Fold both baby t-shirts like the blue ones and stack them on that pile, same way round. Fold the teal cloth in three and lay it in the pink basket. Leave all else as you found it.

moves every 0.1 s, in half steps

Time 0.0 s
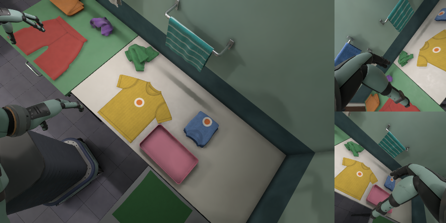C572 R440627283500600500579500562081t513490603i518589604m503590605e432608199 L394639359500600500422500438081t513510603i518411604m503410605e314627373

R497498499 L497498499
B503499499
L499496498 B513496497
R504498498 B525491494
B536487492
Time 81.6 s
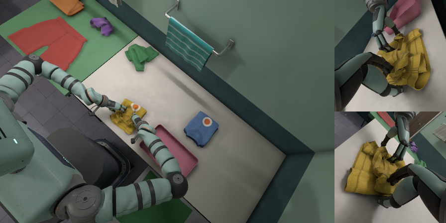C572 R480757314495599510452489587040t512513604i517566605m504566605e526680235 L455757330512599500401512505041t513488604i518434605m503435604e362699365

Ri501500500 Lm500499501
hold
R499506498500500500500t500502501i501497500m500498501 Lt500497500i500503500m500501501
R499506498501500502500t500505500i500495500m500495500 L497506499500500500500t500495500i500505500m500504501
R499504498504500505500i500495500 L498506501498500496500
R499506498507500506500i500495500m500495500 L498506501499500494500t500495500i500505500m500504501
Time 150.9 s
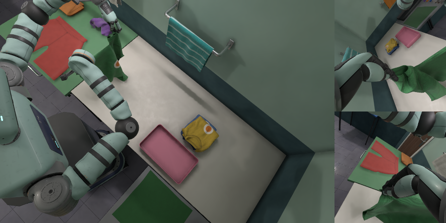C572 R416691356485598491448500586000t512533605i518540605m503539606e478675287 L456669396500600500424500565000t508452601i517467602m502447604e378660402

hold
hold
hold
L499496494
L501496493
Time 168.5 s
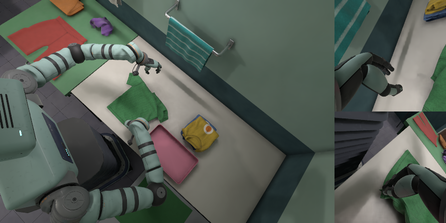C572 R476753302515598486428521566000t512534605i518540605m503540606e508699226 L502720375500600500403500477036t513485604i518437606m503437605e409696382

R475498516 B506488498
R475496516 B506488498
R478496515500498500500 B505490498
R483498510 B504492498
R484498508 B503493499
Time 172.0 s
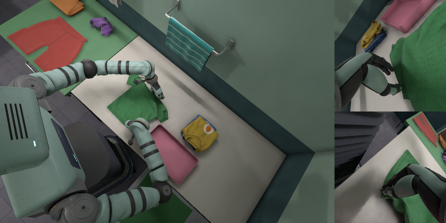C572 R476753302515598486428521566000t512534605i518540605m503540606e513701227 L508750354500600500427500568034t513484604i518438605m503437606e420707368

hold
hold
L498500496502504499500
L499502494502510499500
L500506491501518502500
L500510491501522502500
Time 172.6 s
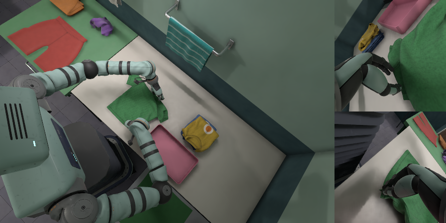C572 R476753302515598486428521566000t512534605i518540605m503540606e513701227 L508751353500600500433500574034t513484604i518438605m503437606e422707367

L500512491500520500500
L497514495500514500500
L498518496500508500500
L499518498500504500500
L497514499
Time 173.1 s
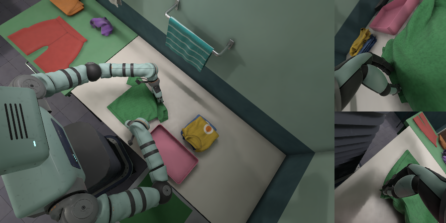C572 R476753302515598486428521566000t512534605i518540605m503540606e513701227 L509757352500600500442500582034t513484604i518438605m503437606e426708364

L497508499
hold
L497502499
Lt500500501i500500501
hold
Lt500498501i500501501m500503500
Lt500495500i500506500m500505500
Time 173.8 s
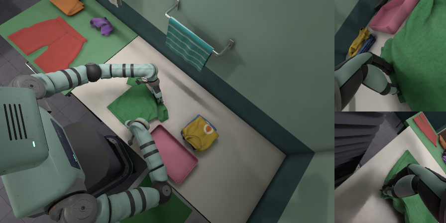C572 R476753302515598486428521566000t512534605i518540605m503540606e513701227 L509757352500600500442500582034t513484605i517438606m503437605e426708364

Lt500494500m500505500
Lt500494500i500507500m500505500
Lt500494500i500506500m500505500
Lt500494500i500506500m500505500
Lt500494500i500507500m500505500
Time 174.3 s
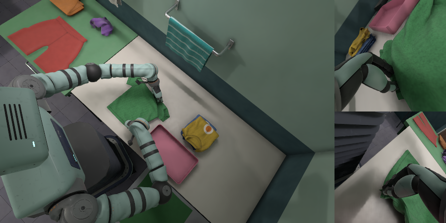C572 R476753302515598486428521566000t512534605i518540605m503540606e513701227 L509757352500600500442500582019t512477605i517446606m503446605e426708364

Lt500493500i500507500m500505500
Lt501493499i500507499m500505500
Lt501493499i500508499m500505500
Lt500493499i500507499m500505500
Lm500505500
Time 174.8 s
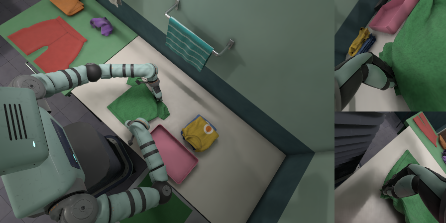C572 R476753302515598486428521566000t512534605i518540605m503540606e513701227 L509757352500600500442500582005t513470605i517455606m503452605e426708364

Lt500494500i500506499m500505500
Lt500499499i500506498m500506499
Li500504499m500506500
Lt500497499i500502499m500505499
Lt502481494i499510496m501504497
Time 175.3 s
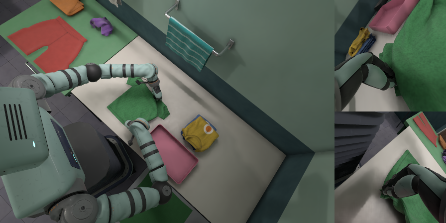C572 R476753302515598486428521566000t512534605i518540605m503540606e513701227 L509757352500600500442500582001t512472605i518458606m503459606e426708364

Lt504468486i498518491m501507494
Lt506459477i497523486m501511492
Li496524486m501512493
hold
hold
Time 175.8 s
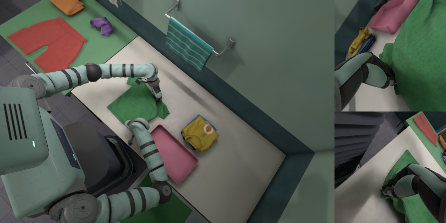C572 R476753302515598486428521566000t512534605i518540605m503540606e513701227 L509757352500600500442500582000t513469605i518457606m504458605e426708364

hold
Lt505461477
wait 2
R499498498 L501498497499498498500
R501498497 L502490499500496496500
R500498496 L505482502499494494500i496526485
R499498494 L508474503498492492500
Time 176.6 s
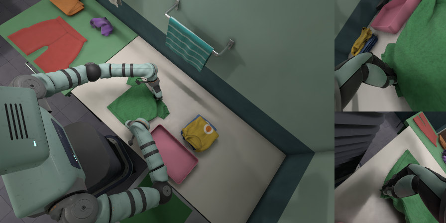C572 R476753302515598486428521566000t512534605i518540605m503540606e513701227 L510756353502600500440502580000t513468605i518457606m503460604e425708364

R501500493 L510472502498490490500
R503500492 L511476504499490489500
R502498490 L513482505499490489500
R502498490 L515490504499490489500
R503500492 L517494503499490489500
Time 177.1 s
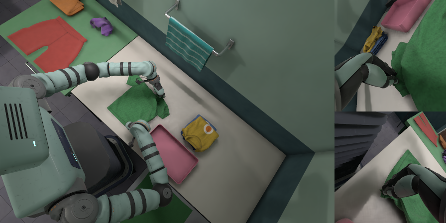C572 R477754300515598486428521566000t512534605i518540605m503540606e514701225 L514751354512599499433509574000t513468605i518457606m503460604e423709365

R505500491 L517494503501490488500
R505498491 L518494505501490488500
R504498489 L518494505501488488500
R504498489 L520494506503488488500
R505498491 L522494505503490488500
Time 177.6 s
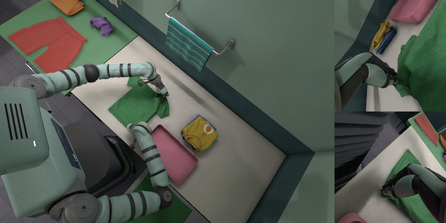C572 R479754298515598486428521566000t512534605i518540605m503540606e514700222 L520750356523597502427515567000t513468605i518457606m503460604e422711364

R505498491 L522496505504490489500
R504498489 L521498503502490490500
R505498491 L517498503502494490500
R504498494 L510496502503496492500
L504496500
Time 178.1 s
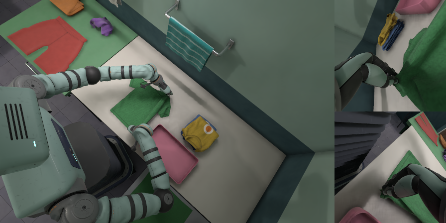C572 R480754296515598486428521566000t512534605i518540605m503540606e514700220 L525750357530595506424520562000t513468605i518457606m503460604e424712362

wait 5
R498498496
hold
hold
hold
hold
L500502500501500502500
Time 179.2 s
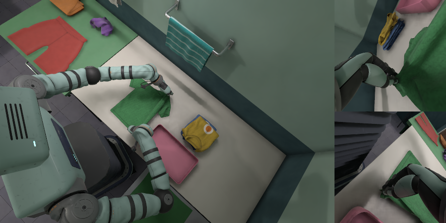C572 R480754296515598486428521566000t512534605i518540605m503540606e515700219 L526750357531595507424521562000t513468605i519457606m503460604e424712362

L502510499500500504500
L501516497502500508500
L501520497504500509500
L501516497503500507500
L501510497500500504500
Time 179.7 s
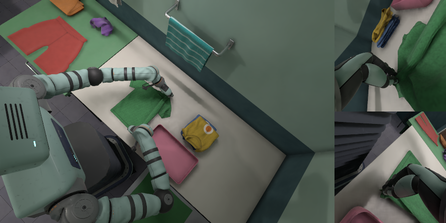C572 R480754296515598486428521566000t512534605i518540605m503540606e515700219 L527756357524597508423514562000t513468605i518457606m503460604e427710360

hold
hold
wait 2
L499498498501500502500
Lt504470484i497519490m501505496
L499496498501500502500t501492496i499499499m500492500
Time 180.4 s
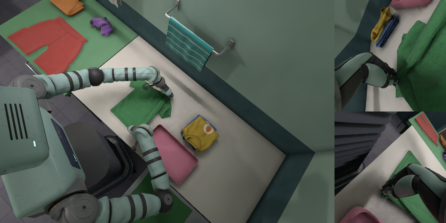C572 R480754296515598486428521566000t512534605i518540605m503540606e514700219 L527756357523597508423514562000t513468605i519457606m504459604e429710359

Lt500513500i499485500m500482501
L499498498499500503500t499518500i499482500m499484500
Lt500521500i499482498m499483500
L499496498501500502500t500510500i500491499m500491500
L499494498501500502500m500496501
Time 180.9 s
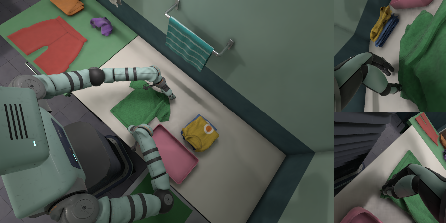C572 R480754296515598486428521566000t512534605i518540605m503540606e515700219 L527756357521597508422512562035t513485604i517437605m503438605e430709359

hold
L498496496499500503500t500499500
hold
L499494498501500502500
L497482499500496504500i500501500
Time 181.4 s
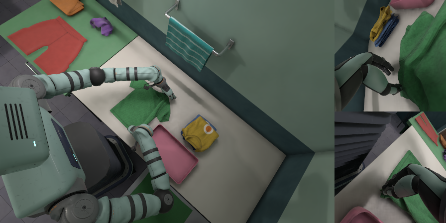C572 R480754296515598486428521566000t512534605i518540605m503540606e515700219 L527756357519598507422510562035t513484604i518437605m503437606e431708359

L495468498500488504500
L491458500498480505500
L486454504497476508500
L486458504497474508500
L487464506498474505500
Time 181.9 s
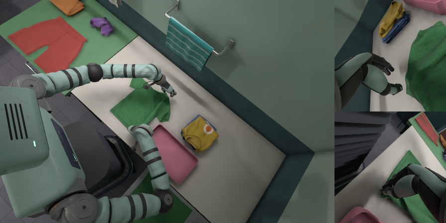C572 R480754296515598486428521566000t512534605i518540605m503540606e514700219 L525747357512599509413506549034t513484604i518438605m503437606e428706363

L485468509497472504500
L485470509495472504500
L483472510495472504500
L483474510495472504500
L480474514497472504500
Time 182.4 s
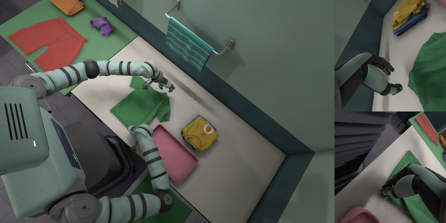C572 R480754296515598486428521566000t512534605i518540605m503540606e515700219 L521739361505600507402503521034t513484604i518438605m503437606e424705367

L480476514496474502500
L478478515495474503500
L477480517495472503500
L477480517496472502500
L475482518496472502500
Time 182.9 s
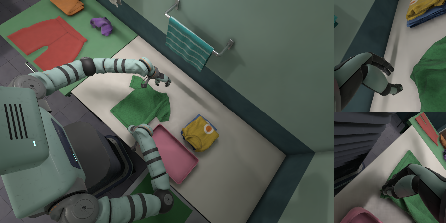C572 R480754296515598486428521566000t512534605i518540605m503540606e515700219 L516734365502600504400502497034t513484604i518438605m503437606e419705370

L474484519496472502500
L472486520498472501500
L471488523498472501500
L471490523498472501500
L469492523498472501500
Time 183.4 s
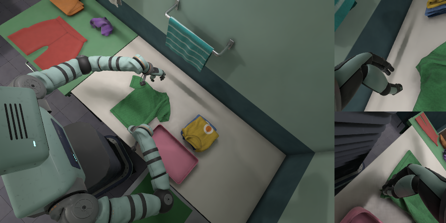C572 R480754296515598486428521566000t512534605i518540605m503540606e515700219 L507731371500600501406501467034t513484604i518438605m503437606e414706373

L469492523498474501500
L475494518498478501500
L484496512500486500500
L490496507500494500500
L496496502500498500500
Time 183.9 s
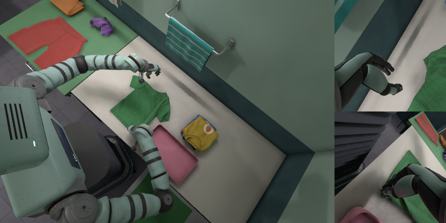C572 R480754296515598486428521566000t512534605i518540605m503540606e515700219 L502730376500600500412500452034t513484604i518438605m503437606e410707374

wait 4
L498498496
hold
hold
L499496498
hold
hold
L494506492500496500500
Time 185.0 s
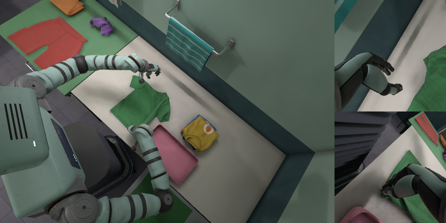C572 R480754296515598486428521566000t512534605i518540605m503540606e514700219 L502730376500600500413500451034t513484604i518438605m503437606e410707374

L490518483500490500500
L486530476500488500500
L485538472500486500500
L484542475500486500500
L484544476500486500500
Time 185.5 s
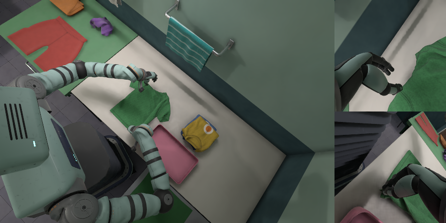C572 R480754296515598486428521566000t512534605i518540605m503540606e514700219 L498741370500600500419500441034t513484604i518438605m503437606e408713370

L486548480500488500500
L488550484500492500500
L491548486500494500500
L492548488500494500500
L494538492
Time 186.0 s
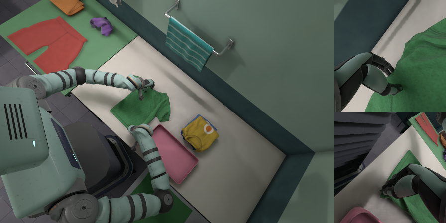C572 R480754296515598486428521566000t512534605i518540605m503540606e515700219 L496754366500600500424500435034t513484604i518438605m503437606e405720365

L496524495500498500500
L498510496
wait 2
Lt500499500m500501500
Lt500495500i500504500m500505500
hold
